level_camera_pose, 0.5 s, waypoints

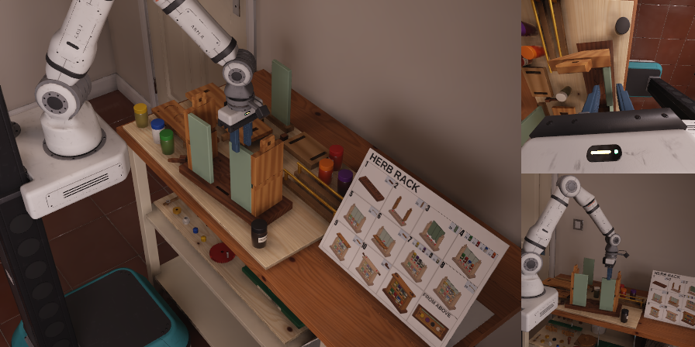R -48 1061 1373, 0 100 0, -72 0 -70, 30. Base. Camera 1310, 0 65 76, 100 0 0
R488765593500600500428500430030 B500500500

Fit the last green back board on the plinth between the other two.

R492757605500600500428500431030
